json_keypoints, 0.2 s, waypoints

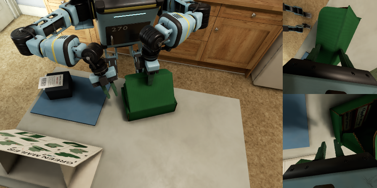R 541 -174 1002, 40 23 -89, 1 97 25, 26. L 532 -5 1074, 0 0 -100, 100 0 0, 61. Base. Camera 1065 -202 1714, -56 18 -81, 26 97 3
{"right": {"points": [493.1, -201.6, 1108.9, 540.6, -196.3, 996.4, 540.9, -151.8, 1008.1]}, "left": {"points": [532.6, -4.6, 1193.9, 572.4, -4.7, 1073.7, 491.8, -4.6, 1074.0]}, "base": [0.0, 0.0, 0.000]}

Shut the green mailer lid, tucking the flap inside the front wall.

{"right": {"points": [545.7, -188.2, 1110.3, 567.2, -181.0, 990.3, 567.4, -136.4, 1001.8]}, "left": {"points": [532.8, -3.6, 1192.1, 572.2, -3.6, 1071.8, 491.8, -3.6, 1072.3]}, "base": [0.1, -0.1, 0.000]}
